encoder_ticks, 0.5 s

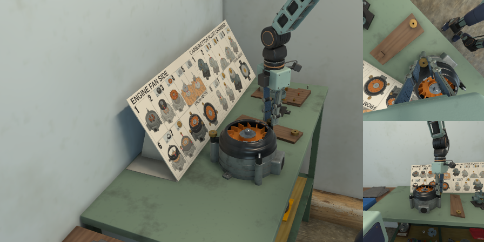R joints 36 34 6 110 -5 37 -84, 426 -242 129, 0 1 -100, -84 55 0, 26. Torso joints 413. Base. Camera 139 925 807, 41 -76 -50, -90 -44 -6
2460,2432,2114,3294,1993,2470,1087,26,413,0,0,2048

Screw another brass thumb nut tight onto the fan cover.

2321,2433,1942,3297,2149,2469,1657,0,413,0,0,2048
